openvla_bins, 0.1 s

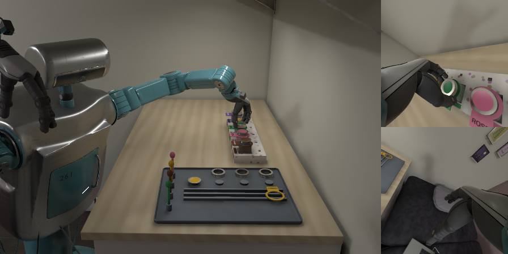R -292 -17 626, 0 93 35, 88 17 -45, 96, tips 15 -12 123, 21 106 124, 4 106 125. L 199 -19 1406, 0 94 35, -64 27 -72, 52, tips 15 -13 124, 24 -80 125, 6 -80 125. Base. Camera 566, 0 -93 -36

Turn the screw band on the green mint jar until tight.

128 128 128 128 128 128 255 128 128 128 128 128 128 128 128 128 128 129 127 128 100 117 138 128 128 128 128 128 128 128 128 128 128 128 128
